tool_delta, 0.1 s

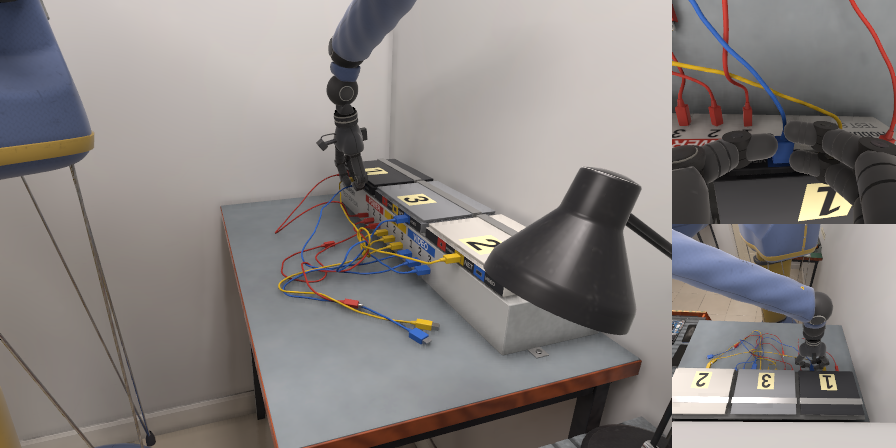R 46 351 1195, 12 97 22, -33 -17 93, 8, tips 0 -18 160, 15 9 162, -15 17 162. Camera 464, 0 36 93, 100 1 0

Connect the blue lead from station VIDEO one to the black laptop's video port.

R501501492500500499522t500490499i500518497m500510498
